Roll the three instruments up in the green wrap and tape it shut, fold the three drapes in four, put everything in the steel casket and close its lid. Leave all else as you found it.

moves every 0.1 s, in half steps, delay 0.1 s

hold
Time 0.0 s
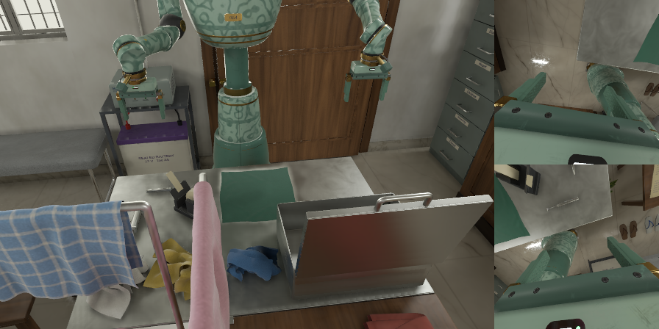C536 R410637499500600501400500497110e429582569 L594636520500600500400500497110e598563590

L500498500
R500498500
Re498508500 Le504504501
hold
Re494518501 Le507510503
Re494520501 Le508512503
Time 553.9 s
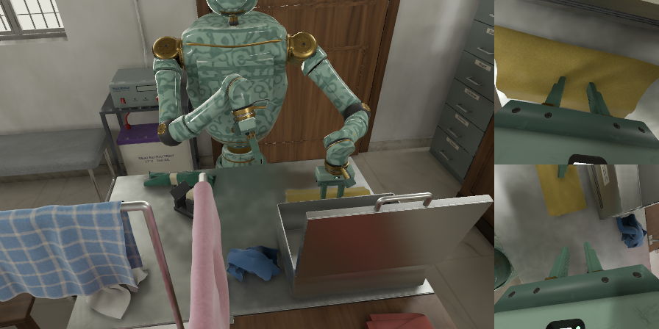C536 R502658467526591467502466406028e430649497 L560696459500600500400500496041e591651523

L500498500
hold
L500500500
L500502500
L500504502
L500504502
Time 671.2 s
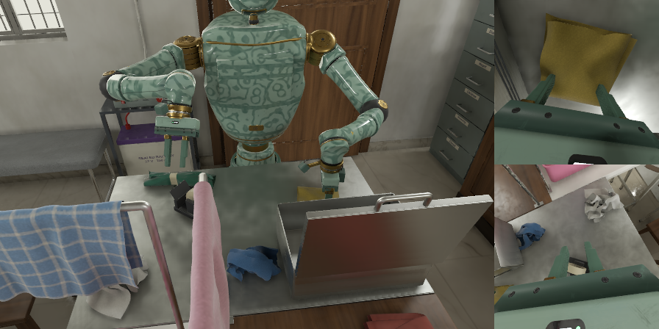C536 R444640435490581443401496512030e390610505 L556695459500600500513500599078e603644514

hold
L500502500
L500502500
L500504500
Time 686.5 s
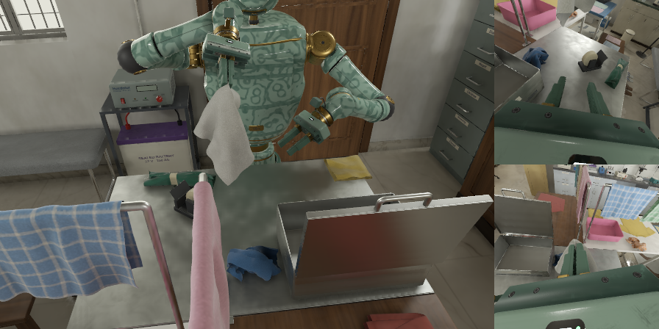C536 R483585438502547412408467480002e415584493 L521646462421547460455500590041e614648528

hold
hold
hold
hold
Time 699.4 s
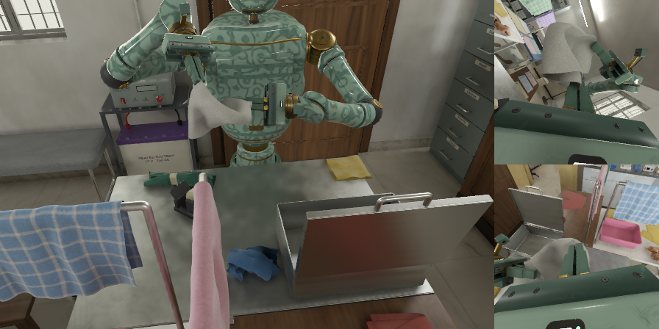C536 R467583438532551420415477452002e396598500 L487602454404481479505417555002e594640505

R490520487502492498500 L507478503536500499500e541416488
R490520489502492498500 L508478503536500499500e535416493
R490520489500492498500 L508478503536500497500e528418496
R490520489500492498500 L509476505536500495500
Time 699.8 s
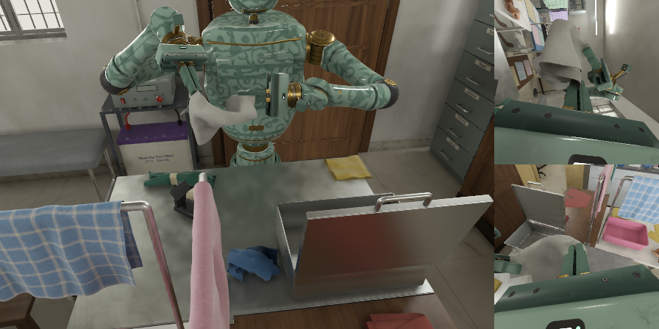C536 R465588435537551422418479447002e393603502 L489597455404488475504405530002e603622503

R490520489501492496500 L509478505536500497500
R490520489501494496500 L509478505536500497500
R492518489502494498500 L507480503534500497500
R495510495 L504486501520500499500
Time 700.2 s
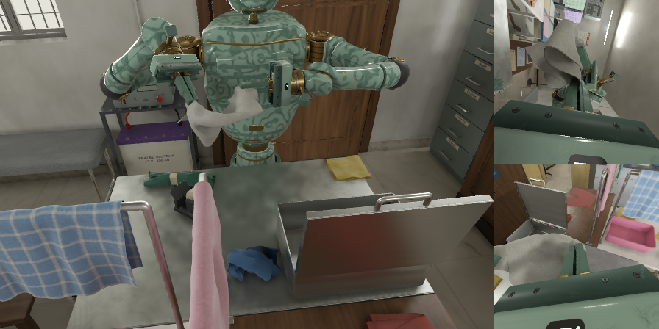C536 R463593432542551425420481443002e391608504 L490593455404498473501400503002e607605503

L502494502506500499500
hold
hold
hold
hold
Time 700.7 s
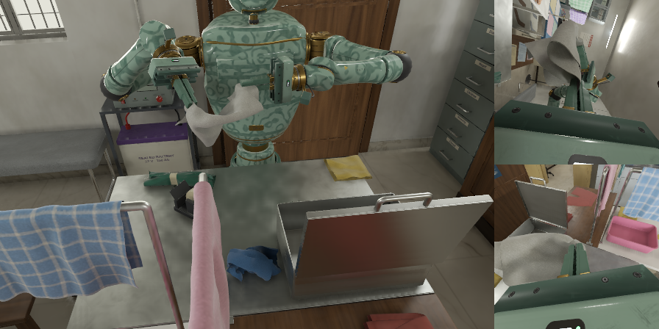C536 R463594432543551426421482442002e391609504 L491592455404500473501400497002e608600504

hold
R500508502502494500500 L500492498514498502500
R501518504502490498500 L499484496529494504500
R499522504501490496500 L499482494535490503500
R497522505501490496500 L499480494533488501500
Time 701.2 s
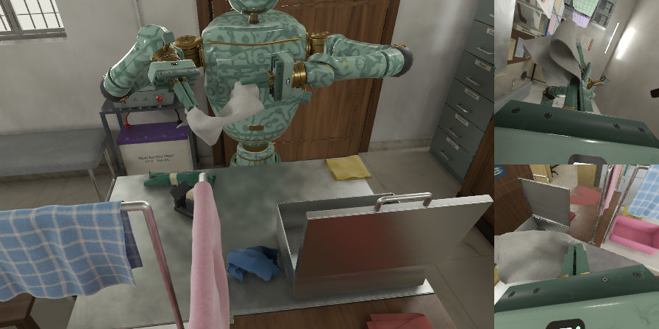C536 R463596432546551428423483438002e390611505 L491590455404502471502401487002e608596504

R497522505504490497500 L501480494533488501500
R499522504504490497500 L501480494533490501500
R499522504502492498500 L503480493533490501500
R499520506502492498500 L503480493533488501500
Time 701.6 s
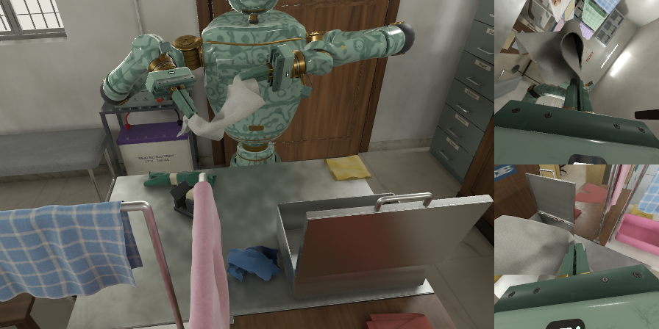C536 R462601433553551432427486433002e388615507 L491586453407508465506407463002e606580507

R499520506502490498500 L501480496533488501500
R499522504502490498500 L499480496533490503500e486458514
R499522504501492496500 L499482496533490503500e486466512
R499522504501492496500 L501482494531490502500
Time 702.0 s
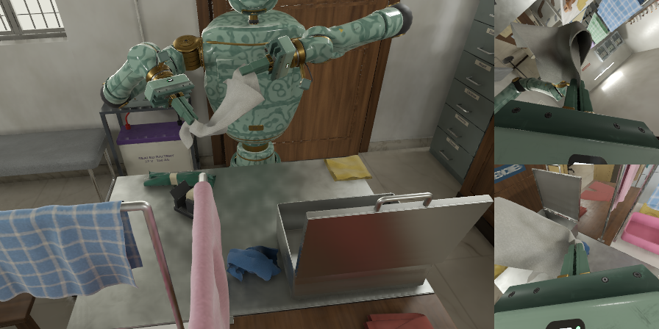C536 R462606434559551437432488427002e387618509 L491582452410517460512422439002e603569511

R499520504502490498500 L501482496533490501500
R499520504502492498510 L499480496533490503500e484468512
R499516504502494498507 L497482494531488504500e483472511
R499508504502494498510 L497484492529486504500e481472509
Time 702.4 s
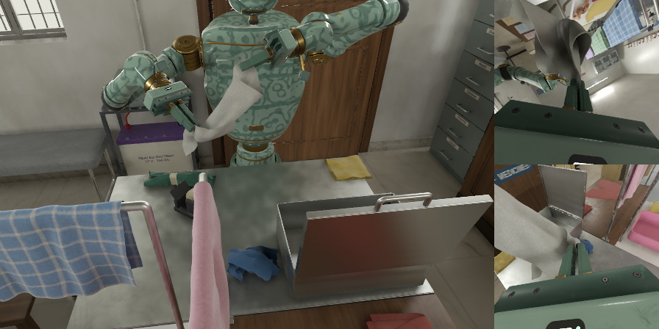C536 R462611434564550442437491423010e386622511 L491578450412526459518439423002e600562514

R497506505502494500500e502508502 L495486493527486504500e479472509
R499504504502494500508 L495484493527486504500e479474509
R501504504 L495484493529486504500e479478507
R499504504500496498509 L495484493529486504500e479480505
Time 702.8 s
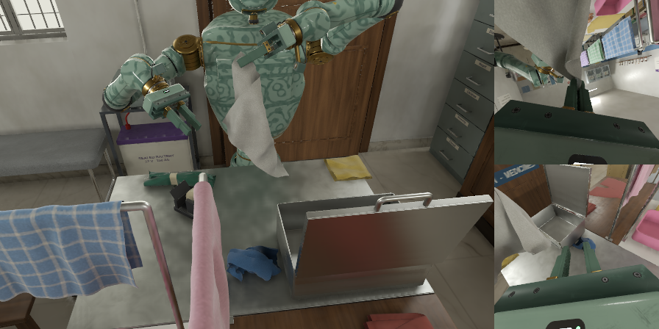C536 R461612435567551445440492420025e386623512 L490575448416532456528457414002e595556515

R497506505500494498500 L495486493527486504500e477480507
R495506507502494498506 L495484495525486504500e477480507
R484518527504492497500 L495490497521488505500e481482507
R468530547503488495507 L496492499515490504500
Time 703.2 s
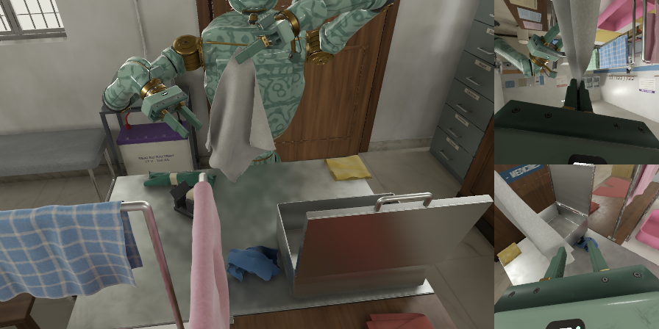C536 R460614436569550448443494418040e385625513 L489572446420539455538476411002e591552517

R460536558501486496500 L494496499512492502500
R460536558501486496506 L494496499510492503500
R462536556503486495500 L493496497510492503500
R460536558503486495507 L496496499510492503500
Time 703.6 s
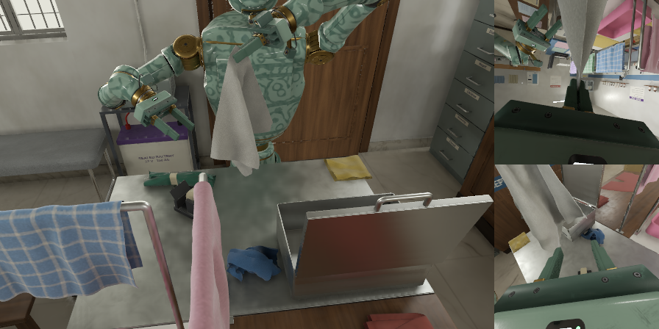C536 R452622448576548456451497413053e377627525 L487572446422541454545485412002e587549518

R460536558503484495500 L496496499512494502500
R463534554504486497500 L494494499510494503500
R477522534502490498500 L496496499507496503500
R492508513502496500500
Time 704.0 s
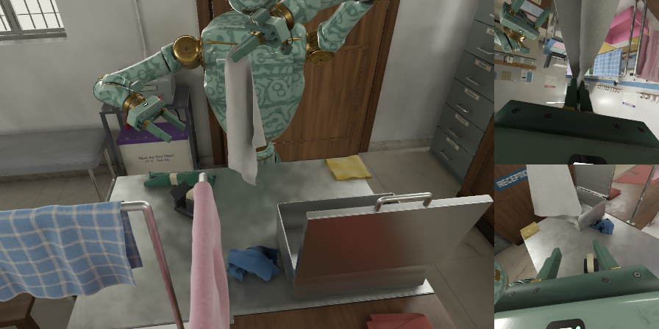C536 R444629460581547464460500409060e370626540 L486571445423544453549493413002e584547518

hold
L502500502
hold
hold
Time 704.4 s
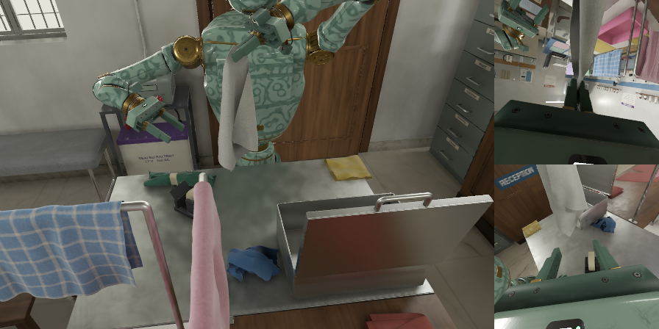C536 R443630460581547465461500408060e369625542 L486571445423543453549494413002e584547519

hold
hold
hold
hold
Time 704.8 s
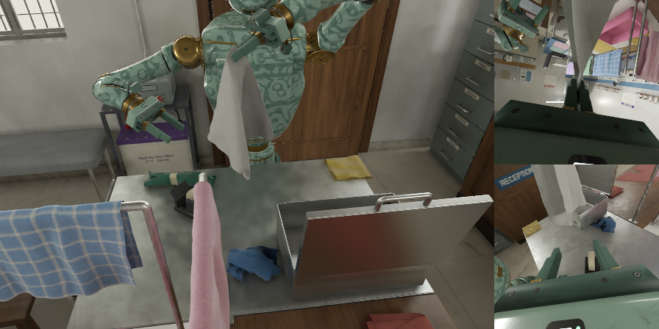C536 R443630460581547465461500408060e369625541 L486571445423544453549494413002e584547519

hold
hold
hold
hold
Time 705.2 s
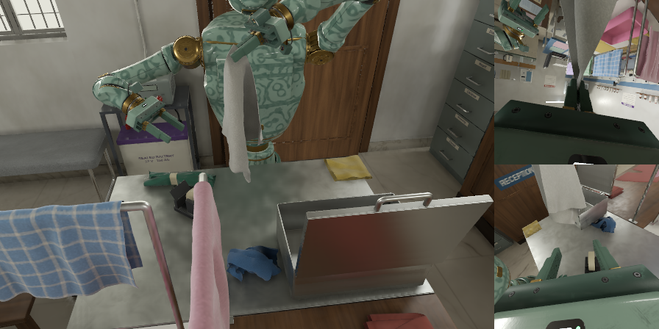C536 R443630460581547465461500408060e369625541 L486571445423544453549494413002e584547519

hold
hold
hold
hold
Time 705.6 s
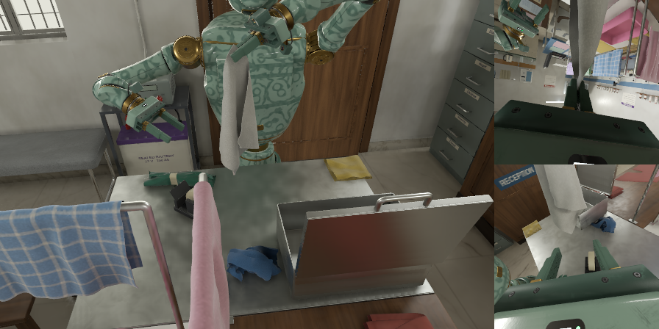C536 R443630460581547465461500408060e369625541 L486571445423544453549494413002e584547519

hold
hold
hold
hold
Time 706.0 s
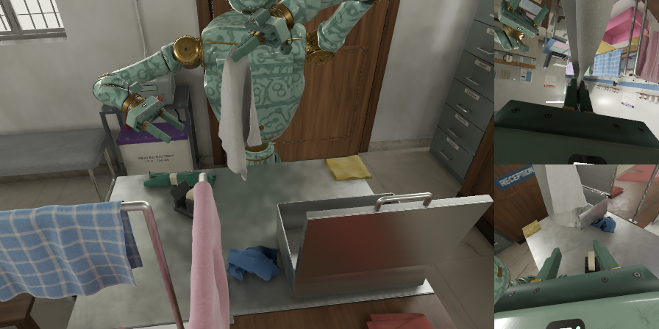C536 R443630460581547465461500408060e369625541 L486571445423544453549494413002e584547519

hold
hold
hold
hold
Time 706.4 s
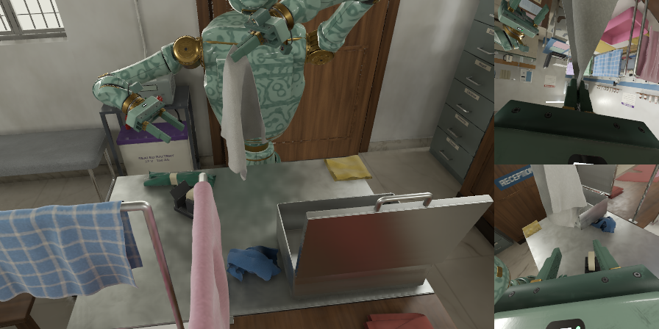C536 R443630460581547465461500408060e369625541 L486571445423544453549494413002e584547519

hold
hold
hold
hold
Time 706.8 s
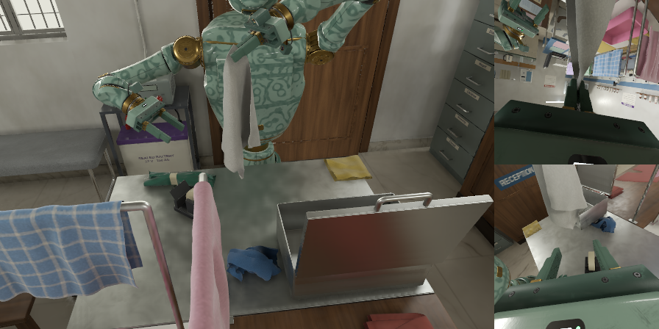C536 R443630460581547465461500408060e369625541 L486571445423544453549494413002e584547519

hold
hold
hold
hold
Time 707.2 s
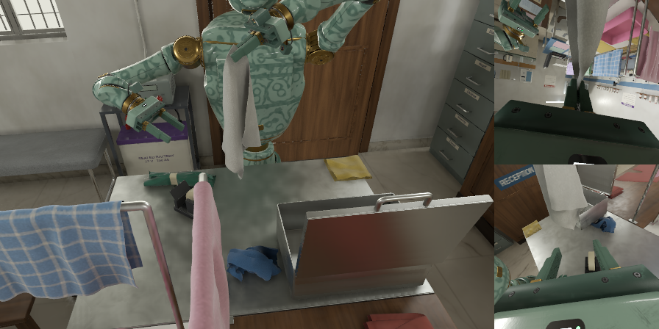C536 R443630460581547465461500408060e369625541 L486571445423544453549494413002e584547519

hold
hold
hold
hold
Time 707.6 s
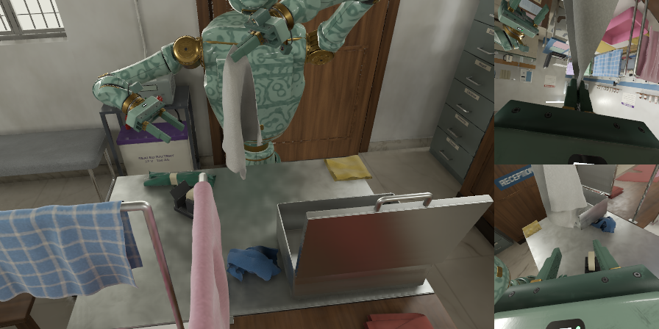C536 R443630460581547465461500408060e369625541 L486571445423544453549494413002e584547519

hold
hold
hold
hold
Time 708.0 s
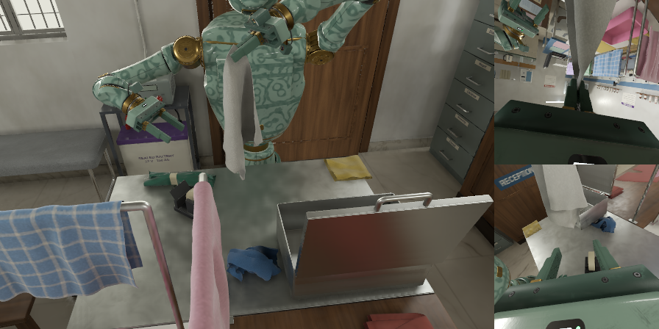C536 R443630460581547465461500408060e369625541 L486571445423544453549494413002e584547519

hold
hold
hold
hold
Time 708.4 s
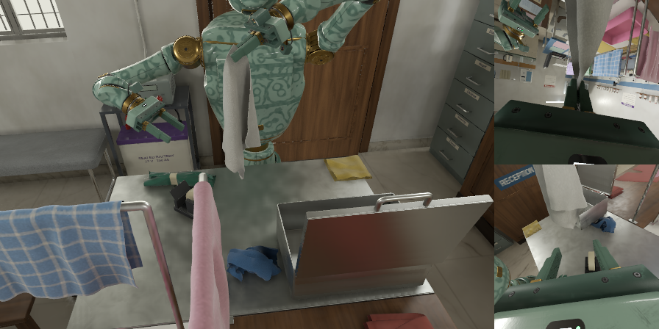C536 R443630460581547465461500408060e369625541 L486571445423544453549494413002e584547519

hold
hold
hold
hold
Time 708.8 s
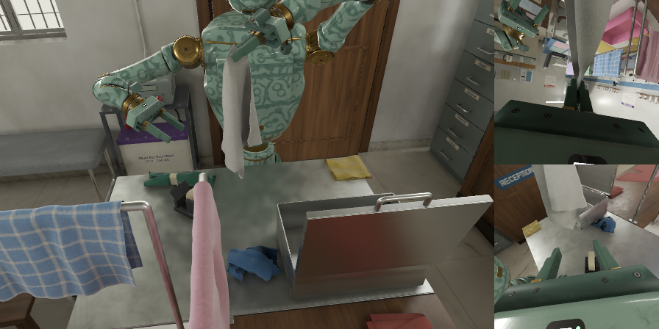C536 R443630460581547465461500408060e369625541 L486571445423544453549494413002e584547519

hold
hold
hold
hold
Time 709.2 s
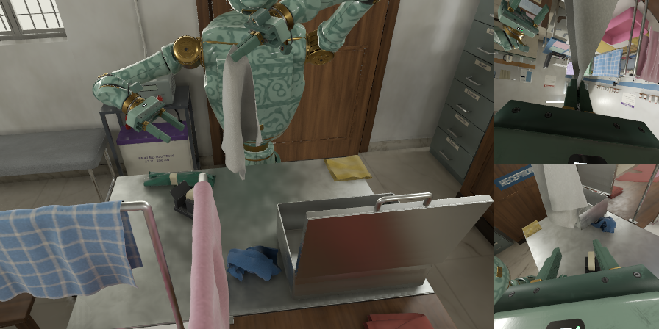C536 R443630460581547465461500408060e369625541 L486571445423544453549494413002e584547519

hold
hold
hold
hold
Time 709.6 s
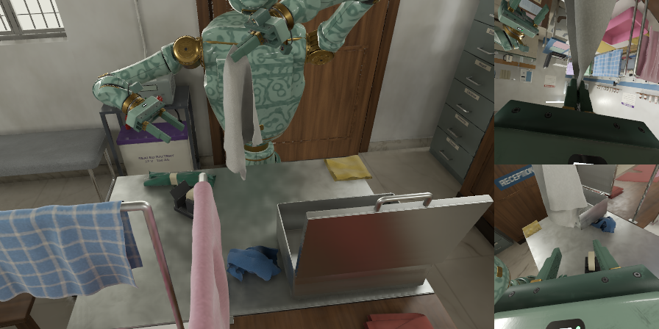C536 R443630460581547465461500408060e369625541 L486571445423544453549494413002e584547519

hold
hold
hold
hold
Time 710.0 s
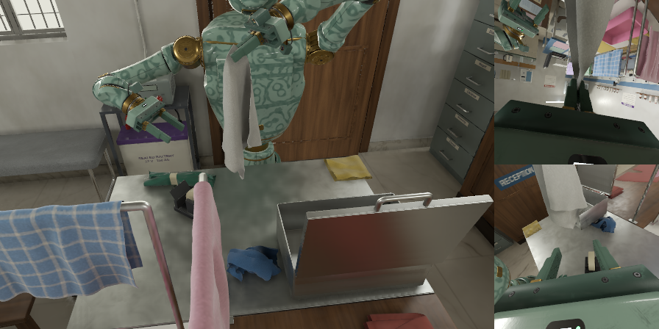C536 R443630460581547465461500408060e369625541 L486571445423544453549494413002e584547519

hold
hold
hold
hold
